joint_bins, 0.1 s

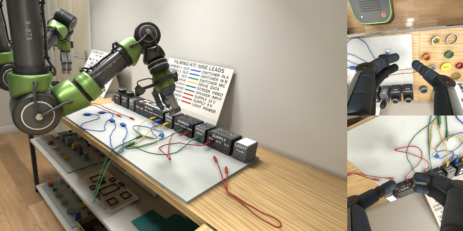R joints 9 -8 136 -32 -109 -92, 424 -309 199, 38 11 -92, 23 95 20, 29, tips 0 -24 130, 12 22 131, -12 22 131. L joints 16 -3 138 -38 -109 -137, 372 370 231, 0 0 -100, 18 98 1, 24, tips 0 21 146, 12 -19 147, -12 -20 147. Torso joints 727. Base. Camera -102 -844 447, 68 66 -33, 71 -70 7

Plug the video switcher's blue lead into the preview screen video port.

127 126 125 138 128 154 58 128 128 128 128 128 128 128 128 128 128 128 128 128 128 128 49 128 128 128 128 128 128 128 128 128 128 128 128 128
